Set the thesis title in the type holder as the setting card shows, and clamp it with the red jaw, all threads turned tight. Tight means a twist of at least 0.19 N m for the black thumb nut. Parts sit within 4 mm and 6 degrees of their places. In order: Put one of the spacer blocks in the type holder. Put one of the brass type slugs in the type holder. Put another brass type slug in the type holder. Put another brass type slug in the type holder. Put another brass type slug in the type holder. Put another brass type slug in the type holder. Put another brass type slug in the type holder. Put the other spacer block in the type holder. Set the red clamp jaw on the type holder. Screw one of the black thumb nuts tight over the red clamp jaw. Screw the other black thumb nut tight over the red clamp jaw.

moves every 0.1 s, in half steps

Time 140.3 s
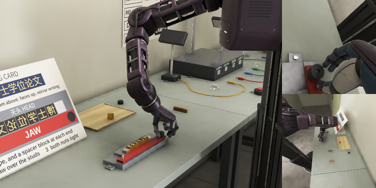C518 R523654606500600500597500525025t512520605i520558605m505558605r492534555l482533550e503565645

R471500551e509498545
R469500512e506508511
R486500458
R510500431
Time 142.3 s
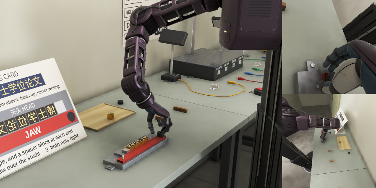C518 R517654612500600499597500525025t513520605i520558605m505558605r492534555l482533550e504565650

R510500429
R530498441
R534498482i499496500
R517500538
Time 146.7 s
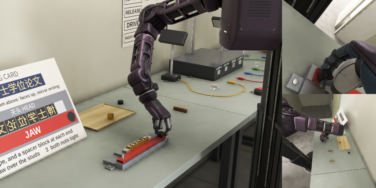C518 R520654608501600499573499432015t509525604i521551605m505554605r491536547l482535543e513566669

R501498496500508502500t515528488i497489496m499485493
R501498494500524500500
R501498494500534500500t514527488m500486494
R501498496500538500500
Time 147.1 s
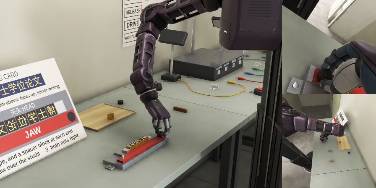C518 R520654608500600499561499421015t510524604i521551605m505554605r491536547l482535543e514566671

R501498496500532500500
hold
Rt515526489i497490496m499486494
Rm499487494
Rt515525490
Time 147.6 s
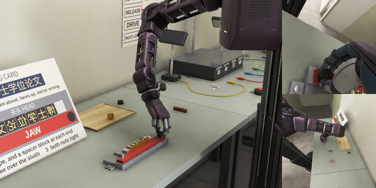C518 R521654608501600499553499415015t510524604i521550605m505554605r491536547l482535543e515565673

R499498496500504502500i497491496
R499498496500518502500t514524490
R499498496502532500500e509496514
R499498496502538500500t515526489i496490496e514500519
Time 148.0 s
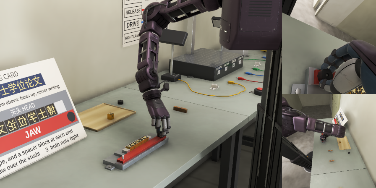C518 R521654608500600500541500409015t510524604i521550604m505554605r491536547l482535543e516565674

R499498496500538500500t515527488i496489496m500486494
R499498496498526500500e515504517
Rt507526488i498489496m500482492
R490498498t492510496m500486494
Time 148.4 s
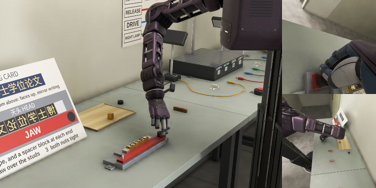C518 R521654607501600499528499404000t525544597i519547604m506549604r491536547l482535543e518565677

Rt491505499m499489495
R495500505502500502500t492483508i501504502m499503502r500498506l501498505
Rt490480508
Rt488477508i501503501m500503501l500499504
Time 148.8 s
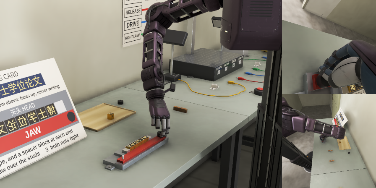C518 R522653607501600499527499404000t524541600i520551606m505551606r491534552l482533547e518565677

Rt486476506l500500502
Rt484474506m500500499r500500502
R489504506t482473505l500500501
R496502499500500500500t480472504m500499500l500500502
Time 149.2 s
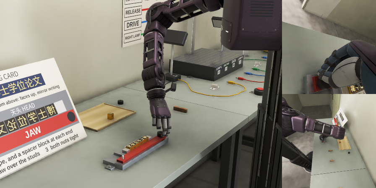C518 R522653606501600499527499404002t522536603i520551605m505552605r491534554l482533549e518565677

Rt478472502r500500501
R489504502t476472500
Rt476474499
Rt475473499
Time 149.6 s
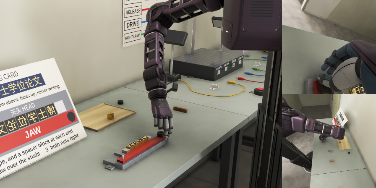C518 R524653606502600499527498404007t517532603i520551605m505551606r491534555l482533550e518566677

Rt475461496i500511500m500511500
Rt475461495
hold
hold
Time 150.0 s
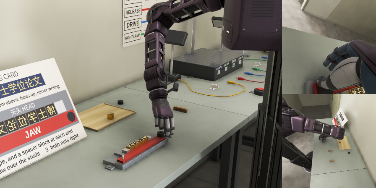C518 R525653605502600499527498404021t516527604i520561605m505561606r491534555l482533550e518566677

Rt477466494
hold
Rt478467495
Rt479467496
Rt480468496
Rt481468497
Rt482469497
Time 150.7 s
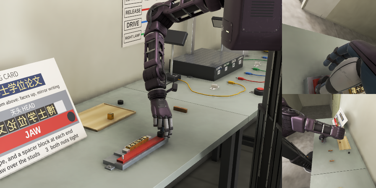C518 R522653606501600499526499404044t505505604i520562605m505562606r491534555l482533550e518565677

Rt500502500
Rt509516503
Rt510518502
hold
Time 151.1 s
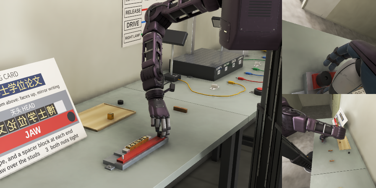C518 R521654607501600499527499404041t506509604i520562605m505562606r491534555l482533550e518565677

Rt505505500
R502500498
hold
hold
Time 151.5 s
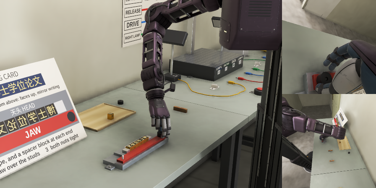C518 R522654607501600499527499404033t512516605i520562605m505562606r491534555l482533550e518565677

hold
R495502503502472500500
R488504508502444502500
R491502502500424502500
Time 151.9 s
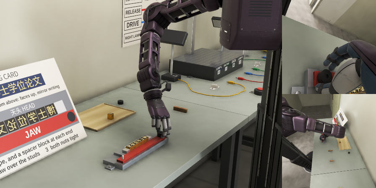C518 R520654608500600500545500411033t512516605i520562605m505562606r491534555l482533550e516565674

R498500500500414500500
R500498498500410500500
R501498496500410500500
R501500496502418500500
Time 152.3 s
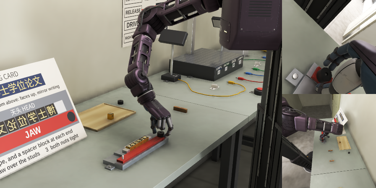C518 R520654608500600499588499453033t512516605i520562605m505562606r491534555l482533550e511567664

R500500498502430500500t500505500i500496500m500496500
R500500500502456500500t501509498i500496499m500495498l500500499
R504500499t500504500i500496500m500495500l501500500
Rt500503500i500496500m500495500
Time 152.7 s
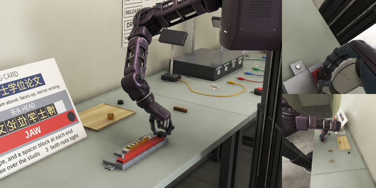C518 R520654608501600500599499485023t513522604i520558605m505558605r491534555l482533550e507567657

Rt500497501
Rt500498500i500495500m500495500
Ri500496500
Rt500507499i500498500m500497499
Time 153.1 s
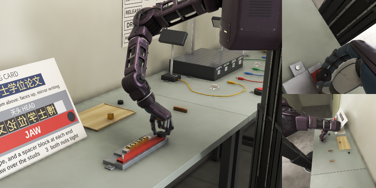C518 R520654608500600500599500485021t513520604i520554605m505554606r491534555l482533550e507567656

Rt502520494i499493497m500492496r500500498l500500498
Rt503530489i498488495m499488494
Rt503528488i498487494m499487493r500500497
Rt503529488i497485495m499485493l501500498
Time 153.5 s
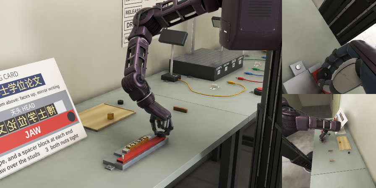C518 R520654608500600500599500485016t512524604i520553605m504552605r491534553l482533548e507567656

Rr500500498
Rr500500498l501500498
R502498498500504502500i498484494r500500498l500500498
R500498498500518502500t504530487r500500498l500500498
